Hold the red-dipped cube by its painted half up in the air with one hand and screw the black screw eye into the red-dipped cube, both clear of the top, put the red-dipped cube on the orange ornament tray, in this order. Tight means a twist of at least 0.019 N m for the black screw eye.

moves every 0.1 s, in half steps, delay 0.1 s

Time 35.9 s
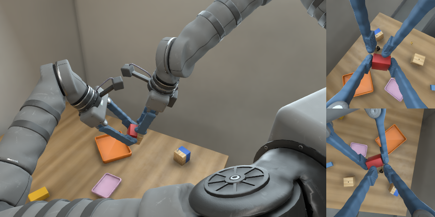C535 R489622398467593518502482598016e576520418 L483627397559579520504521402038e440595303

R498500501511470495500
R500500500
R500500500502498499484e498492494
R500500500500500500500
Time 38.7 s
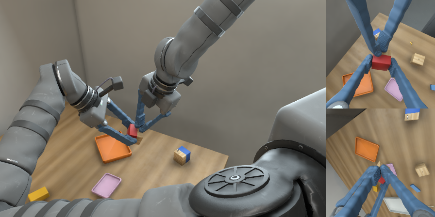C535 R489622399467593518571537440001e568501390 L483627397559578520504522402038e440595303

hold
R500498497498500501510
hold
hold
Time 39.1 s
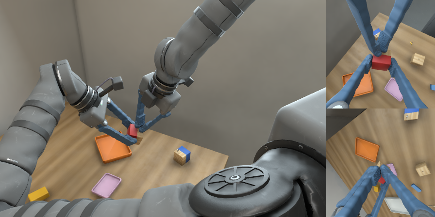C535 R489622398467593518570537439001e568501389 L483627397559578520504522402038e440595303

R499500498500500500500
R499500498
hold
R500500500502496499500
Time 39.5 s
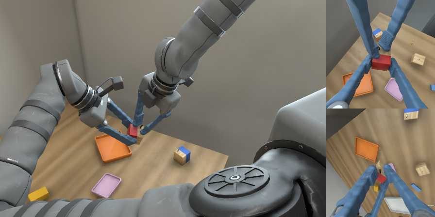C535 R489622398467593518570537439016e568501389 L483627397559579520504521402038e440595303

R500500500514462492500
R500500500528420485500
R500500500541388478500
R500500500546374474500e523544590
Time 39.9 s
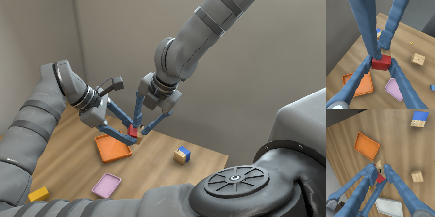C535 R489622398467593518586538465016e569502392 L483627397559579520504522402038e440595303

R500500500548372475500e523552590
R500500503547370476500e520552579
R500500503547370476500
R498498501547370473500
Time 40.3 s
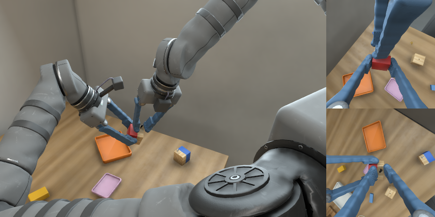C535 R489622398467593518587523543016e573510407 L483627397559579520504522402038e440595303

R500500500547370473500
R500500500547370473500
R500500500548370475500
R500500500547374476500
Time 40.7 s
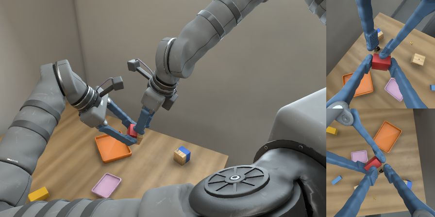C535 R489622398467593518532493594016e575517415 L483627397559579520504521402038e440595303

R500500500534408483500
R500500500517450490500
R500500500
R500500500502496499484
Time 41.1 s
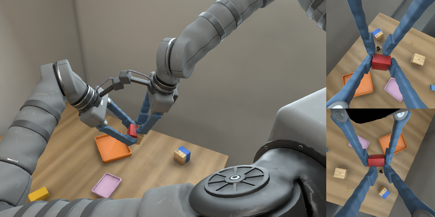C535 R489622398467593518482475595016e576521419 L483627397559579520504521402038e440595303

hold
hold
hold
Re498494494
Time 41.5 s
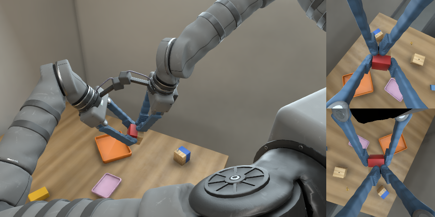C535 R489622398467593519482474595002e576522419 L483627397559578520504521402038e440595303

Re497482485
Re493470473
R500500497498502501500e491462464
R500500500487534507500e491460460
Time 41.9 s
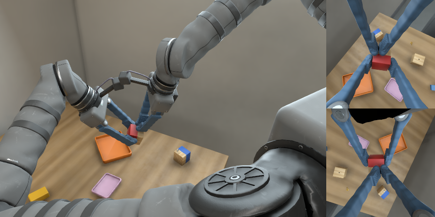C535 R489622398467593519482474595001e576519417 L483627397559578520504522402038e440595303

R500500500473576514500e490460458
R502500499461610521500e488462457
R502500499454624526500e488462452
R502500499453628527500e493472466
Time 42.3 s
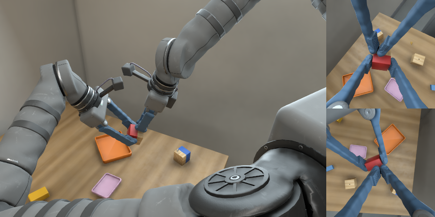C535 R489622398467593519526490596001e574513411 L483627397559578520504522402038e440595303

R500500497452630525500e494480475
R500500497452632525500e496492488
R500500497452632525500e492480469
R500500497452630525500e486470451
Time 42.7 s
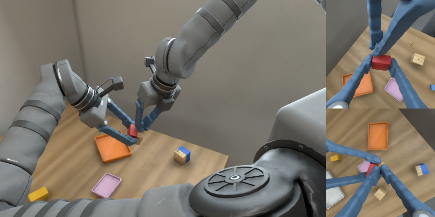C535 R489622398467593519585520549001e572509406 L483627397559578519504522402038e440595303

R500500497453630527500e484464433
R500500497453632527500e482464427
R500500497454628526510e481468425
R499500498464596519500e485478442
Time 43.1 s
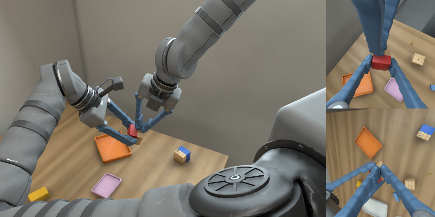C535 R489622398467593518588537471001e570503396 L483627397559578520504521402038e440595303

R499500498480554510500e491488467
R499498498492522506500e497496485
R500498500498504501500e500498497
R500500500513466493500e504506519
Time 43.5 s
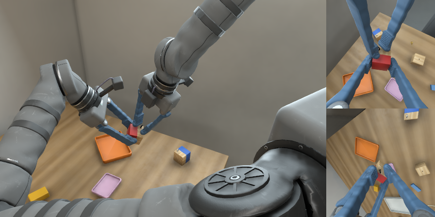C535 R489622398467593518570537439016e568501389 L483627397559579520504522402038e440595303

R500500500528424485500e511518546
R500500500541390478500e516528567
R500500500544376476500e522544588
R500500500547372476500e524552591
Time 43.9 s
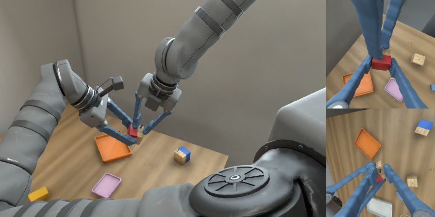C535 R489622398467593518592536482016e570503395 L483627397559579520504522402038e440595303

R500500503547370476500
R500500503548370475500
R498500501548370475500
R498500501547370473500
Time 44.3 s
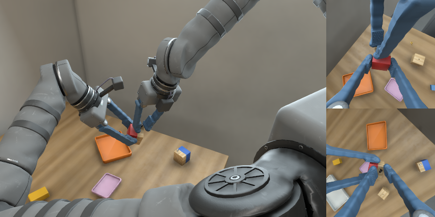C535 R489622398467593518579517559016e574511409 L483627397559579520504522402038e440595303

R500500500547370473500
R500500500547370473500
R500500500547372476500e508532529
R500500500536404481500
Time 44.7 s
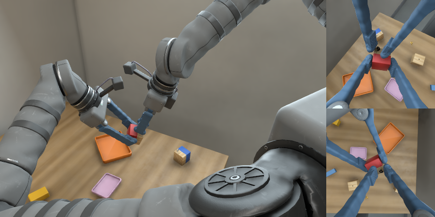C535 R489622398467593518515486598016e575518416 L483627397559579520504521402038e440595303

R500500500520446490500
hold
R500500500502494499484
hold
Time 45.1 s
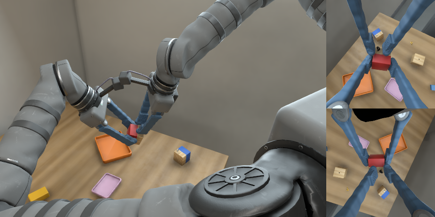C535 R489622398467592519482474595016e576521419 L483627397559579520504521402038e440595303

hold
hold
hold
hold
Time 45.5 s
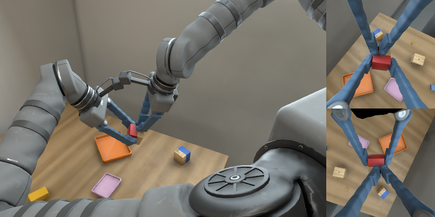C535 R489622398467593519481474595002e576521419 L483627397559578520504522402038e440595303

hold
Re496488488
Re492472476
R500498497500502500500e490462465
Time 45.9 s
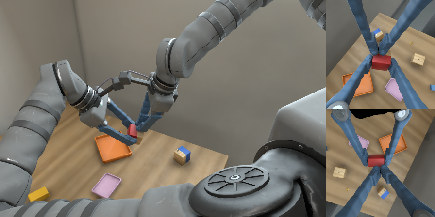C535 R489622398467593518481474595001e576519418 L483627397559578520504522402038e440595303

R499498498489530505500e489460461
R499500498473572514500e490460458
R499500498461606521500
R500500500456624524500
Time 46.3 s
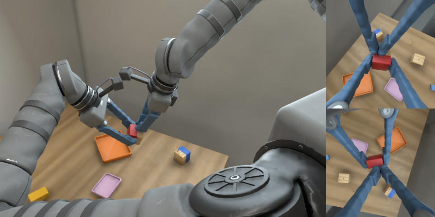C535 R489622398467593518506483598001e574514413 L483627397559578520504522402038e440595303

R502498499453630527500e491472464
R500498500453632527500e495478472
R502500499452632525500e498490487
R500500497452630525500e492480471
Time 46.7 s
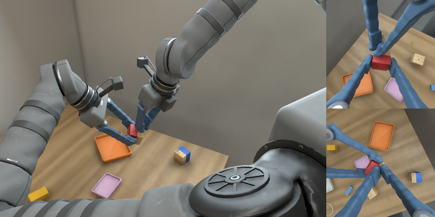C535 R489622398467593519573512568001e573509406 L483627397559578520504522402038e440595303

R499500498452630525500e488470452
R500500497453630527500e484462433
R499500498453632527500e482464427
R500500497454630526500e481468425
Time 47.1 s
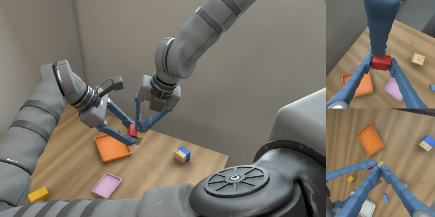C535 R489622398467593518593535493001e571505400 L483627397559578520504521402038e440595303

R499498498462602520500e484476440
Re490486463
R500498500492524506500
hold
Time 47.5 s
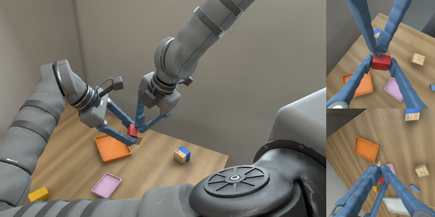C535 R489622398467593518571537440001e568501390 L483627397559578520504522402038e440595303

hold
hold
R499500498500500500510
hold
hold
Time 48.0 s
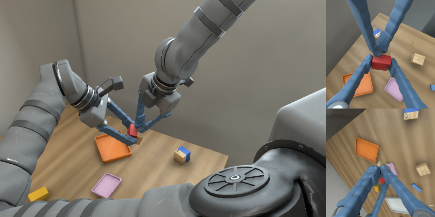C535 R489622398467592519570538439001e568500388 L483627397559578520504522402038e440595303

hold
hold
hold
R501500502505486496500
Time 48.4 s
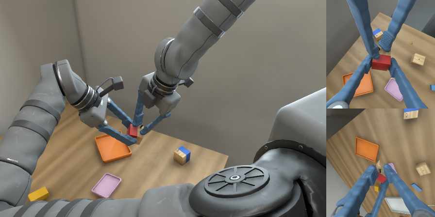C535 R489622398467592519570538439016e568500388 L483627397559579520504521402038e440595303

R501500502519448489500
R500500500533408481500
R502500499542382477500e522536585
R500500500546374474500e526550597
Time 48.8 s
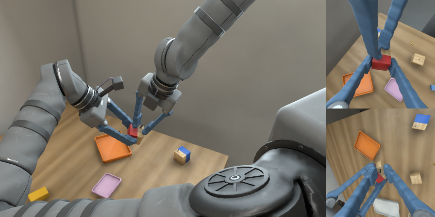C535 R489622398467593518588537470016e569502393 L483627397559579520504522402038e440595303

R498500501547372476500
R498498501548370475500
R498498501548370475500
R501500502548370475500
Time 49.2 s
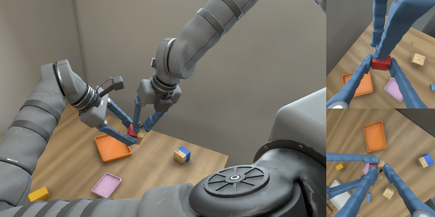C535 R489622398467592519585521549016e573510407 L483627397559579520504522402038e440595303

R501500502547370473500
R501500502547370473500
R500500500548370475500e508534531
R499500498542382477500e506528525
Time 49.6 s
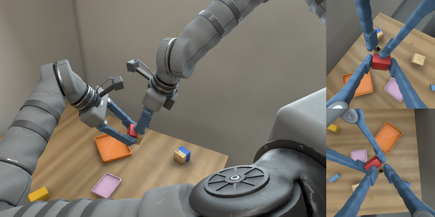C535 R489621398467592519527490596016e575517415 L483627397559579520504521402038e440595303

R500500500528420485500
R500500500514460492500
hold
R500500500502498499484
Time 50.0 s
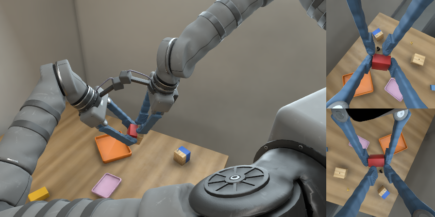C535 R489622398466592518482475595016e576521419 L483627397559579520504521402038e440595303

R500500500500500500500
hold
hold
hold
hold
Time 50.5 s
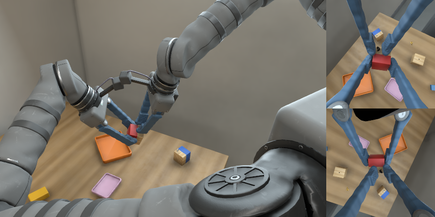C535 R489621398466592518481474595006e576521419 L483627397559578520504521402038e440595303

hold
hold
hold
Re494482482
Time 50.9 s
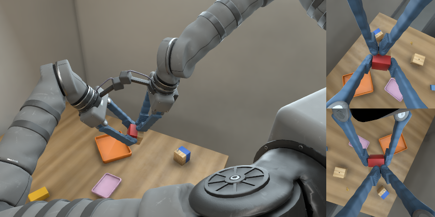C535 R489622398466592518482474595001e576521419 L483627397559578520504522402038e440595303

Re491468470
R499500498497510502500e488458459
R499500498484546509500e487460458
R500500500468586518500e488462457
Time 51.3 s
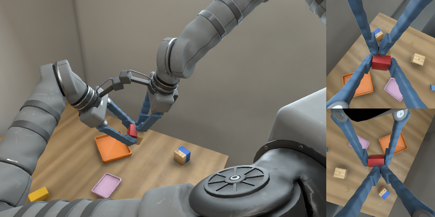C535 R489622398466592518485476596001e575517415 L483627397559578520504522402038e440595303

R502500499458616523500e487462455
R502500499453626524500e488464452
R502500499452630525500e491478470
R499500498452630525500e496492488
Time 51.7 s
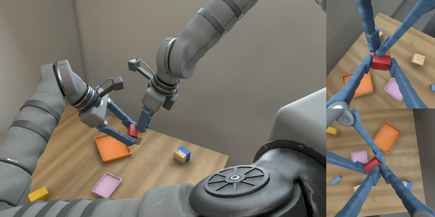C535 R489622398466592519549500587001e573510408 L483627397559578520504522402038e440595303

R499500498452630525500e496494488
R500502497452630525500e490478463
R500502497452630525500e485466442
R500500497452632525500
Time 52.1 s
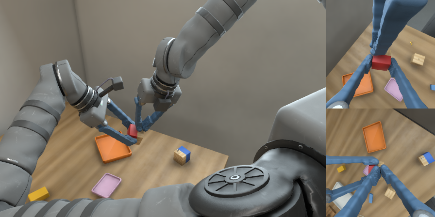C535 R489622398467593518593528525001e572508404 L483627397559578519504521402038e440595303

R499500498452632525500
R499500498456622524500
R499500498470584517500
hold
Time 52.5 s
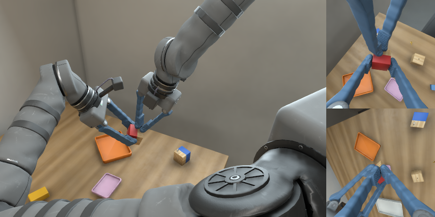C535 R489622398467593518578538449001e569502393 L483627397559578520504521402038e440595303

R499500498495514504500
hold
hold
R499500498500500500510
